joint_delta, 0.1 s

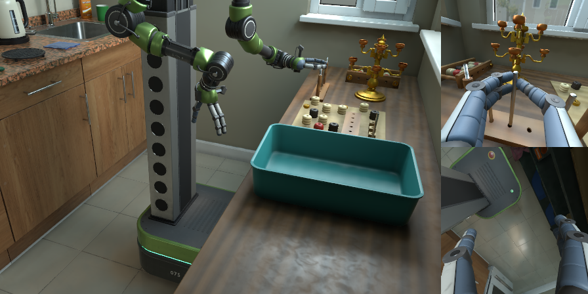R joints -5 -44 120 20 -108 31, 117 -183 804, 5 -1 -100, 90 -44 5, 126, tips 0 -75 146, 12 74 147, -12 74 147. L joints 70 -3 67 86 -98 -25, 422 487 887, 98 18 -1, 18 -98 1, 3, tips 0 11 145, 12 -10 146, -12 -9 146. Torso joints 703. Base. Camera 599 -1356 1376, -30 83 -46, 93 36 3

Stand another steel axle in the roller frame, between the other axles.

R499500500500500501500 L500507479499500489497t500491496i500508497m500509496
